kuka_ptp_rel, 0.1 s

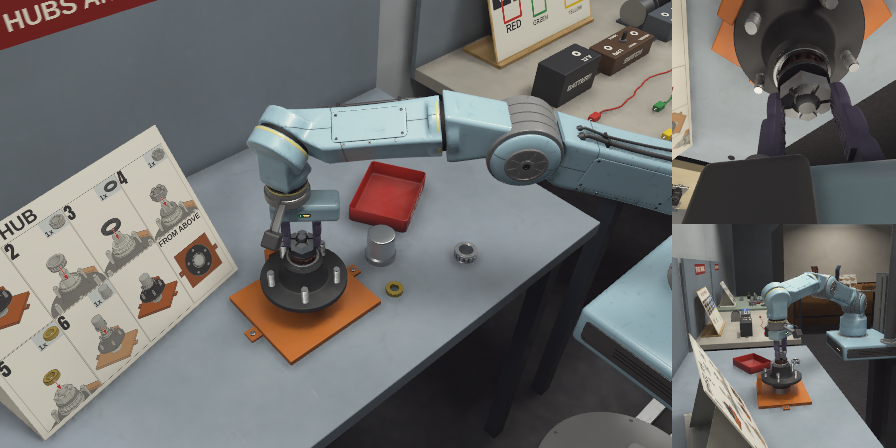R joints -50 67 -5 32 -25 98 55, 533 534 1020, -1 0 -100, -62 -79 1, 35. Torso joints 591. Base. Camera -83 948 1755, 56 -46 -69, -64 -77 0

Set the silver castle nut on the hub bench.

PTP_REL {A1 0.12, A2 -0.74, A3 1.69, A4 1.57, A5 -1.12, A6 -1.10, A7 -10.07}
GRIP(0.2)
